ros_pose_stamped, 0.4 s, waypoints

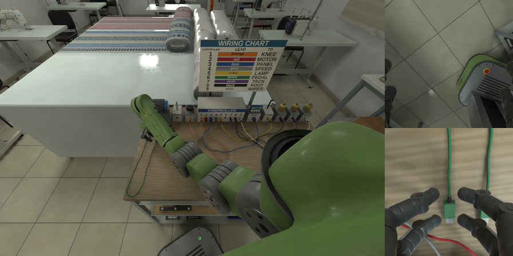R 631 -104 50, 3 -3 -100, 64 77 0, 20, tips 19 -18 147, 18 18 147, -18 18 147, -18 -18 147. L 299 500 25, 0 0 -100, 38 -93 0, 126, tips 18 74 147, 18 -74 147, -18 -74 147, -18 74 147. Base. Head -30 50. Camera 100 -37 721, 56 -32 -76, -50 -87 0
right_pose: {position: {x: 0.6313, y: -0.1037, z: 0.0496}, orientation: {x: 0.337, y: 0.941, z: -0.009, w: 0.018}}
right_gripper: {position: 0.0199}
right_thumb: {thumb_x: 0.0189, thumb_y: -0.0178, thumb_z: 0.1465}
right_index: {index_x: 0.0184, index_y: 0.0181, index_z: 0.1468}
right_middle: {middle_x: -0.0184, middle_y: 0.0180, middle_z: 0.1472}
right_ring: {ring_x: -0.0184, ring_y: -0.0177, ring_z: 0.1470}
left_pose: {position: {x: 0.2991, y: 0.5000, z: 0.0255}, orientation: {x: -0.981, y: -0.193, z: 0.002, w: 0.001}}
left_gripper: {position: 0.1261}
left_thumb: {thumb_x: 0.0184, thumb_y: 0.0740, thumb_z: 0.1466}
left_index: {index_x: 0.0184, index_y: -0.0741, index_z: 0.1465}
left_middle: {middle_x: -0.0184, middle_y: -0.0741, middle_z: 0.1465}
left_ring: {ring_x: -0.0184, ring_y: 0.0741, ring_z: 0.1465}
base: {forward: 0.0000, left: 0.0000, turn_left: 0.000}
head: {pan: -0.524, tilt: 0.868}

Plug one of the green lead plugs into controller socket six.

right_pose: {position: {x: 0.6316, y: -0.1028, z: 0.0166}, orientation: {x: 0.348, y: 0.937, z: -0.007, w: 0.017}}
right_gripper: {position: 0.0248}
right_thumb: {thumb_x: 0.0189, thumb_y: -0.0206, thumb_z: 0.1471}
right_index: {index_x: 0.0184, index_y: 0.0213, index_z: 0.1468}
right_middle: {middle_x: -0.0184, middle_y: 0.0212, middle_z: 0.1472}
right_ring: {ring_x: -0.0184, ring_y: -0.0209, ring_z: 0.1470}
left_pose: {position: {x: 0.2993, y: 0.5001, z: 0.0253}, orientation: {x: -0.981, y: -0.193, z: 0.001, w: 0.001}}
base: {forward: 0.0001, left: 0.0000, turn_left: 0.000}
